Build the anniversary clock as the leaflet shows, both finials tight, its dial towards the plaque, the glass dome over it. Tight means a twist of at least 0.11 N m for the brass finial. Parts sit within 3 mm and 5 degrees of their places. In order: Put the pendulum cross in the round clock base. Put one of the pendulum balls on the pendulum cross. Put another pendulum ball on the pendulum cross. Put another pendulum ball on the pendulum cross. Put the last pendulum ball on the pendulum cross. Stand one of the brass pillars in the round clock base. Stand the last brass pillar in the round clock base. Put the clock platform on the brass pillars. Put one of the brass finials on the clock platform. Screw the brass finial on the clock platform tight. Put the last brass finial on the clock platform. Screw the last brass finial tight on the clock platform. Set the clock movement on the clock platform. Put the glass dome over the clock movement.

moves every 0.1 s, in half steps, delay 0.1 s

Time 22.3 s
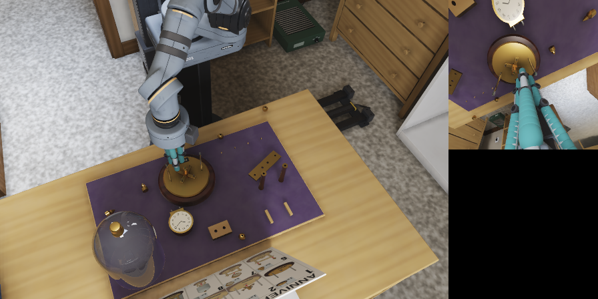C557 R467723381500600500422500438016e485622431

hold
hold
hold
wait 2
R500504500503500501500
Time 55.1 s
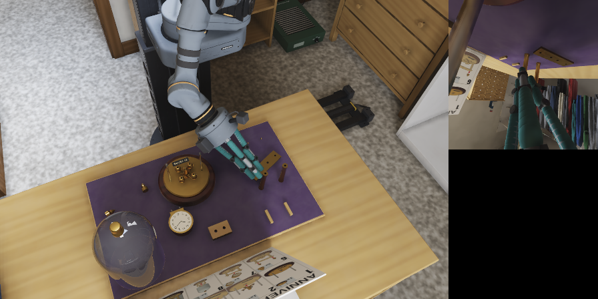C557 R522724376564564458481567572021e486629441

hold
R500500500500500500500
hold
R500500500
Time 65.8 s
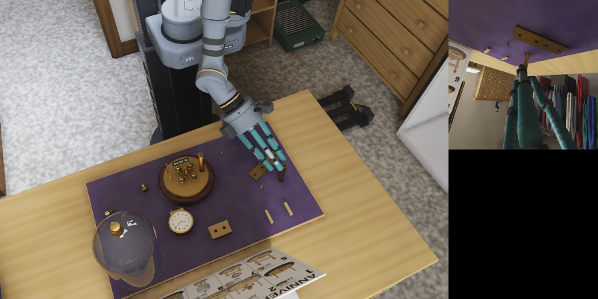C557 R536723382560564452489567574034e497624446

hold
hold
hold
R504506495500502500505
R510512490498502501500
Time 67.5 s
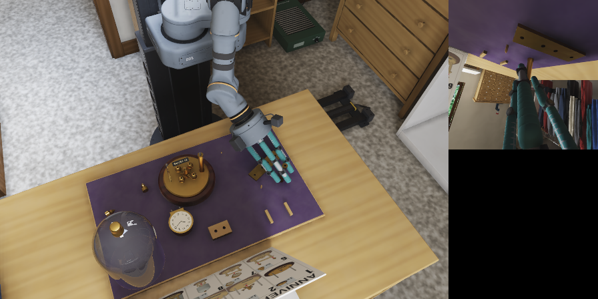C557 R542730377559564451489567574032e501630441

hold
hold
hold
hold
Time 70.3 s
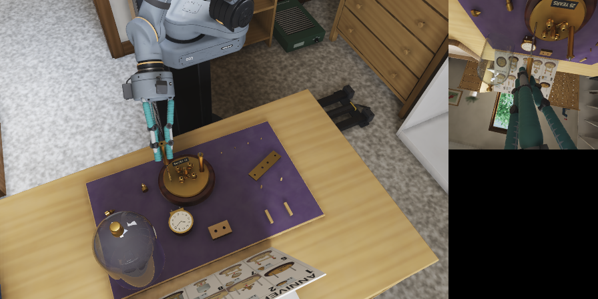C557 R461696372511563423541567561021e482608460

hold
hold
R500504500503500501500
R498506501505500501500
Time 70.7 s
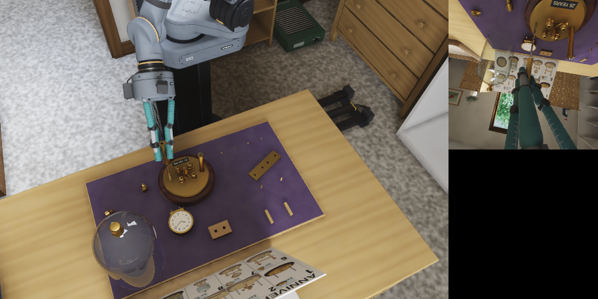C557 R461696372511564424541567562021e482608460

R497508499504500502500
R499510498
R500510500
R501510502
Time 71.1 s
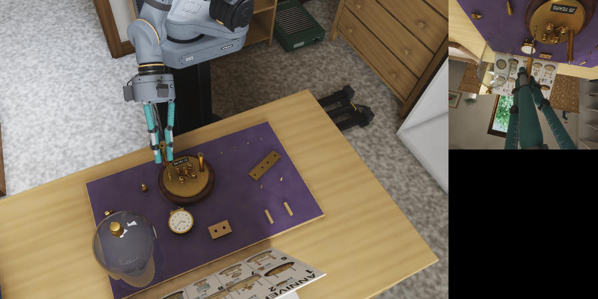C557 R461698372510565425540566563021e482609459

R501510502
R500508500
R500506500
hold
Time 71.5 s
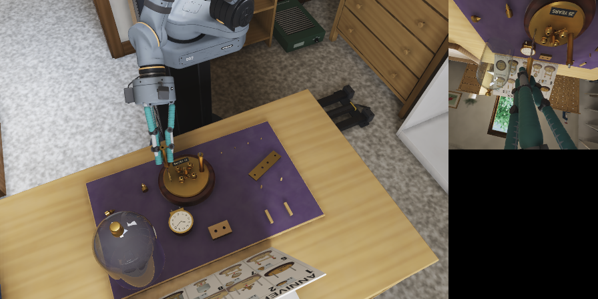C557 R461700372510565425540566563021e481610458

hold
hold
R500512500
R500528500
R500544500
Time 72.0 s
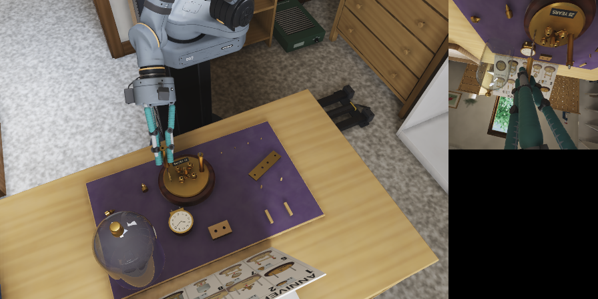C557 R461703372510565425540566563021e479611457

R500556500
R500562500
R499562503
R498548501
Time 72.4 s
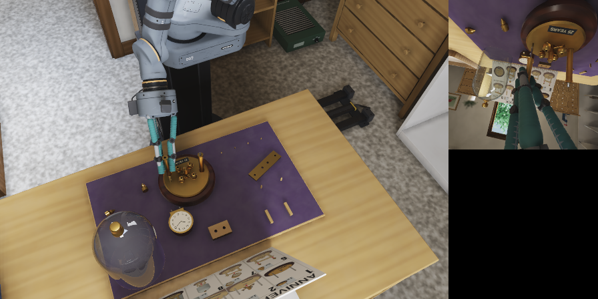C557 R461717372510565425540566563021e474619452

R500534500e485518478
R501522502e491508484
R500512500e494510494
R501504502
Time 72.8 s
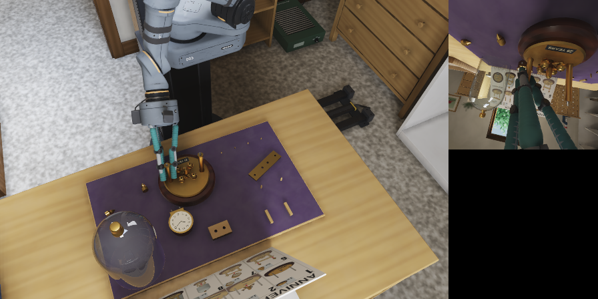C557 R461722372510565425540566563021e471622449

hold
hold
hold
R500500500500500500540
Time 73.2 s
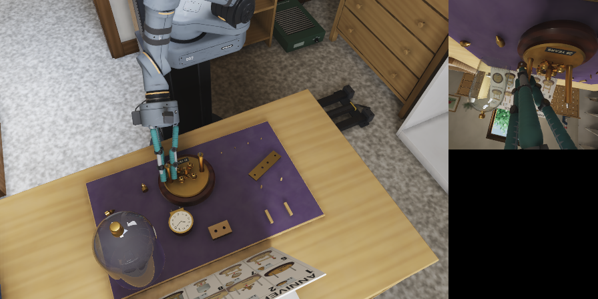C557 R461722372510565425540566563021e471622449

R500500500500500500540
R500500500500500500540
R500500500500500500535
hold
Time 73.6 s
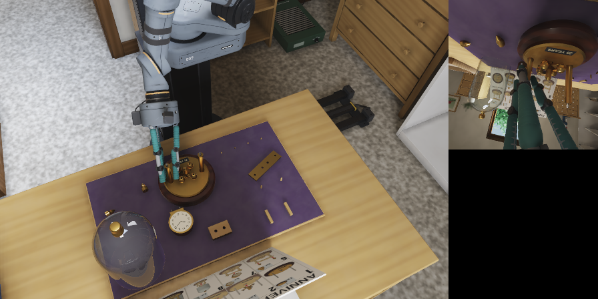C557 R461722372510565425540566563045e471622449

hold
hold
hold
hold
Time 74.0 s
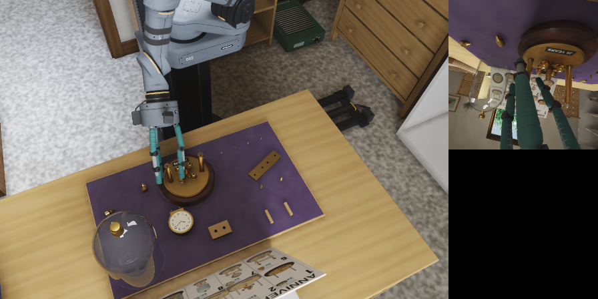C557 R461722372510565425540566563063e471622449

hold
R500490507501498502500
R497474518503494505500
R496454533504490511500
R498434545506484518500
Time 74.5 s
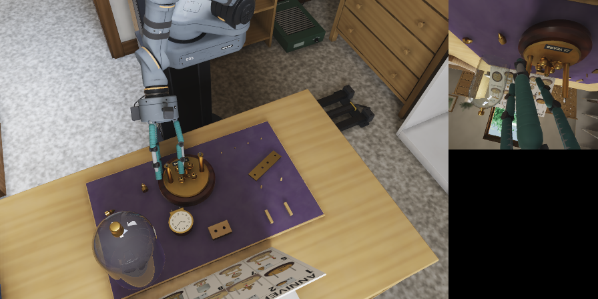C557 R460717376510567426534567566063e474617453

R507434544508480521500
R520450535511478524500
R531470521511476524500
R535482512510474525500
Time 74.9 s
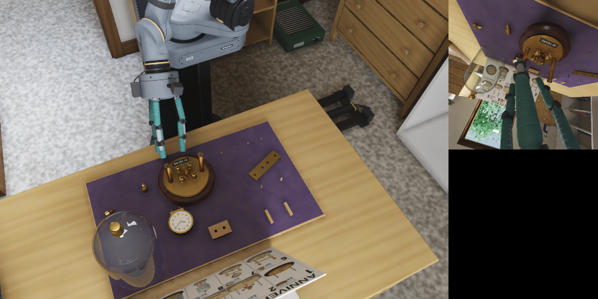C557 R465705384509574434508566575063e484607463

R539490507510474525500
R544494504510474522500
R545498502510472522500
R544500500510472522500
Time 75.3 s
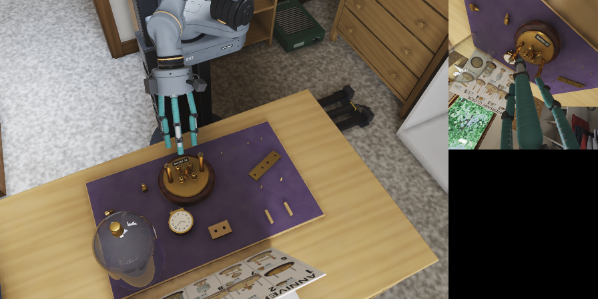C557 R473704385508580440484560578063e491604465

R546500499511472519500
R547500501511472519500
R546500499510472517500
R546500499510472517500
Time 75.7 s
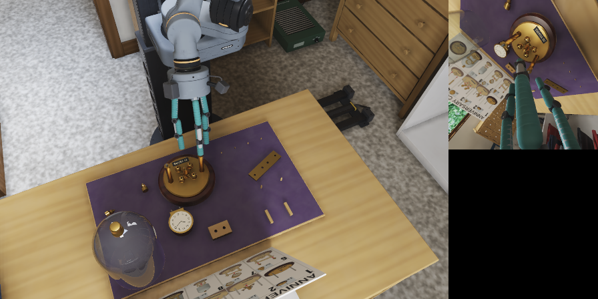C557 R484704384507586449459549577063e496603465

R546500499510470517500
R546500499510470517500
R547500501509470516500
R547500501511470515500
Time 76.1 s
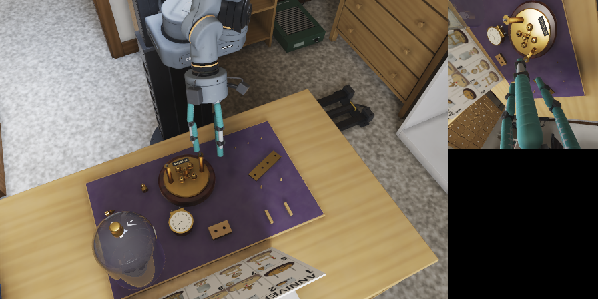C557 R495704384506591458434535567063e500603463

R546500499511470515500
R546502499511468515500
R546500499511468512500
R544500500511468512500
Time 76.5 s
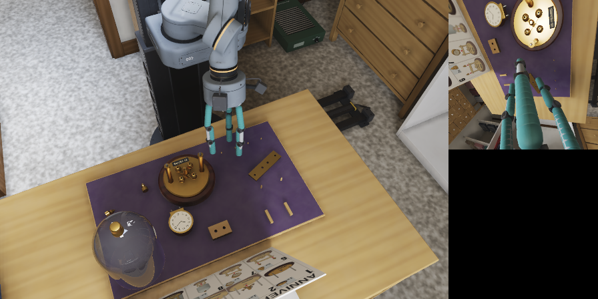C557 R504704384505594467419523553063e503604460

R544500500511468512500
R546502499510468510500
R546504499510468510500
R544506500512468509500
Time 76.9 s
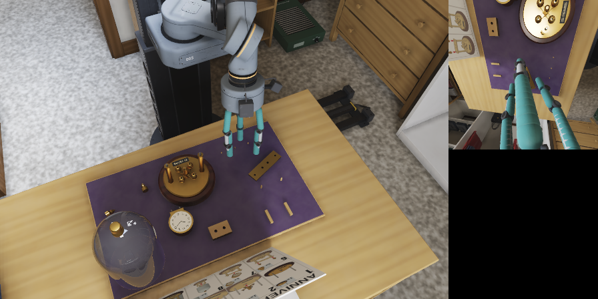C557 R514704384503597476406511533063e506606454

R539510500511468507500
R537516500510468506500
R535522501512468505500
R532528500512466505500
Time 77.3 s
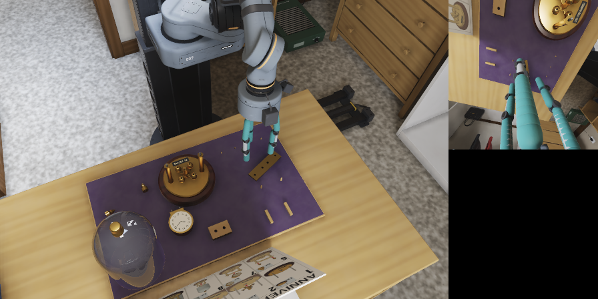C557 R523708384502599486400503509063e510609447

R525540499512466505500
R516556500512468505500
R510566501511468503500
R503566501510472501500
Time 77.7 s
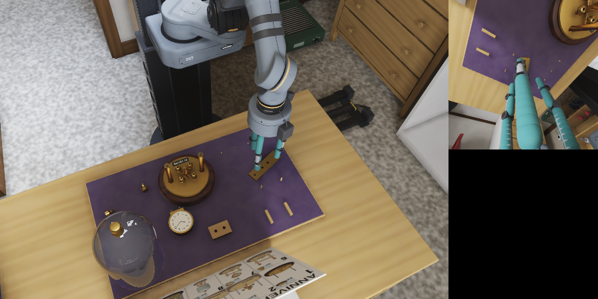C557 R527719384500600496401500484063e513614436

R499556503509478499500
R501540502504484500500
R501522502502492499500
hold
